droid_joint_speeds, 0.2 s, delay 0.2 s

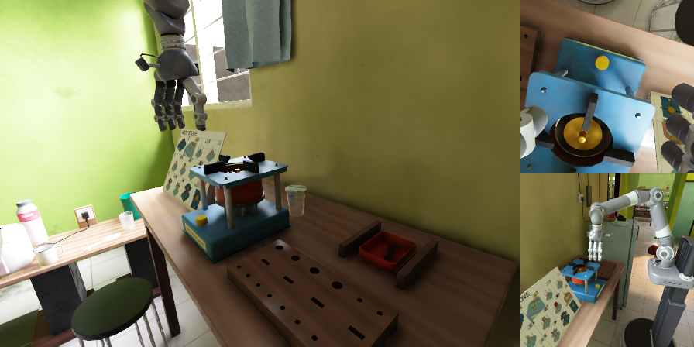R joints 25 21 52 96 -42 85 -89, 551 155 367, 0 0 -100, -9 100 0, 111, tips 0 -68 176, 30 66 178, 0 66 178, -30 66 178. Torso joints 925. Base. Camera 233 -449 400, 67 69 -28, 70 -71 -7

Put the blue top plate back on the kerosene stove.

done
